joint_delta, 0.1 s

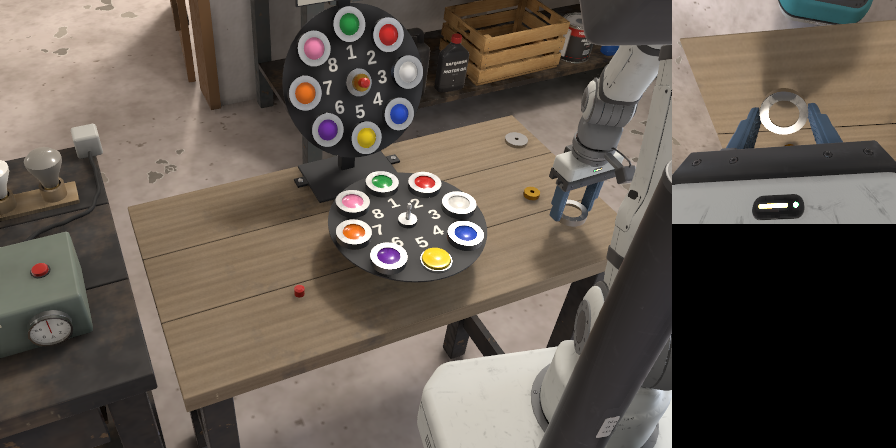R joints 21 23 125 0 31 -35, 453 -151 54, 0 0 -100, -23 97 0, 58. Torso joints 451. Camera -356 446 847, 72 -15 -68, -18 -98 2

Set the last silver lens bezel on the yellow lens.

R443441549503511555494
